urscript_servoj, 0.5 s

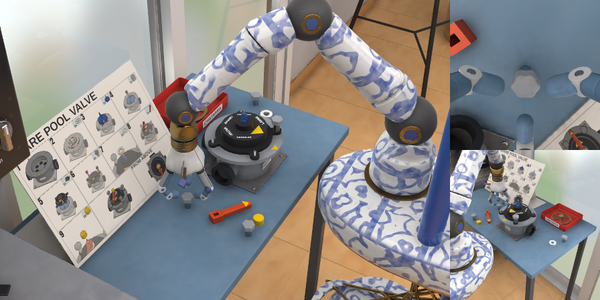R joints -18 40 18 95 -16 49 45, 486 258 46, 0 -1 -100, 100 -3 0, 41, tips 0 -29 133, 25 14 132, -25 14 133. Torso joints 490. Base. Camera -188 1262 1195, 38 -66 -64, -87 -49 0
servoj([-0.3222, 0.6938, 0.3183, 1.6502, -0.2839, 0.8494, 0.7898])
rq_move(181)
set_thumb([0.000, -0.029, 0.133])
set_index([0.025, 0.014, 0.132])
set_middle([-0.025, 0.014, 0.133])
set_torso([0.490])
set_base([0.000, 0.000, 0.0000])

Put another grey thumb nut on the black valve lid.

servoj([-0.3312, 0.7291, 0.3045, 1.6545, -0.2949, 0.8079, 0.7976])
rq_move(206)
set_thumb([0.000, -0.021, 0.133])
set_index([0.019, 0.011, 0.132])
set_middle([-0.018, 0.011, 0.133])
set_base([0.000, 0.000, 0.0001])
